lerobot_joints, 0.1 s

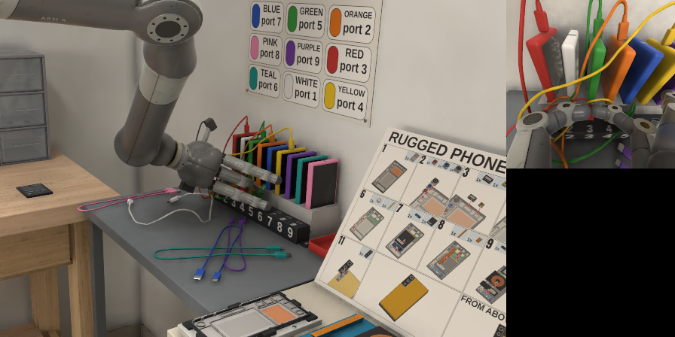R joints 39 89 45 98 34 -83 61, 773 -105 65, 82 -39 -43, -40 -91 6, 0, tips 0 -12 155, 30 120 161, 0 11 159, -30 118 163. Torso joints 917. Base. Camera -263 -810 473, 80 53 -29, 56 -83 4
{"j1.pos": 39.0, "j2.pos": 89.2, "j3.pos": 45.2, "j4.pos": 97.7, "j5.pos": 33.8, "j6.pos": -83.0, "j7.pos": 60.8, "grip.pos": 0, "thumb_x.pos": 0.0, "thumb_y.pos": -12.4, "thumb_z.pos": 155.3, "index_x.pos": 30.3, "index_y.pos": 119.6, "index_z.pos": 161.0, "middle_x.pos": 0.0, "middle_y.pos": 10.5, "middle_z.pos": 159.2, "ring_x.pos": -30.3, "ring_y.pos": 117.7, "ring_z.pos": 163.1, "t1.pos": 917.1, "forward.pos": 0.0, "left.pos": 0.0, "turn_left.pos": 0.0}

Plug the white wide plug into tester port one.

{"j1.pos": 38.7, "j2.pos": 89.9, "j3.pos": 44.8, "j4.pos": 96.9, "j5.pos": 33.9, "j6.pos": -82.8, "j7.pos": 60.7, "grip.pos": 1, "thumb_x.pos": 0.0, "thumb_y.pos": -14.2, "thumb_z.pos": 157.6, "index_x.pos": 30.3, "index_y.pos": 121.2, "index_z.pos": 159.4, "middle_x.pos": 0.0, "middle_y.pos": 10.7, "middle_z.pos": 159.5, "ring_x.pos": -30.3, "ring_y.pos": 121.7, "ring_z.pos": 159.4, "t1.pos": 916.6, "forward.pos": 0.0, "left.pos": 0.0, "turn_left.pos": 0.0}
